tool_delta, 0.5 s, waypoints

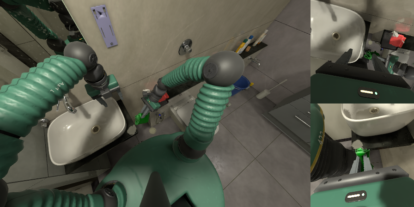R -86 637 265, -52 76 -39, -60 0 80, 12. L -209 442 263, -4 100 7, 86 0 51, 71. Base. Camera 1429, 0 87 49, 100 0 0

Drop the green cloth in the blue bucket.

R494502494500500500494 L500499500 B500500500
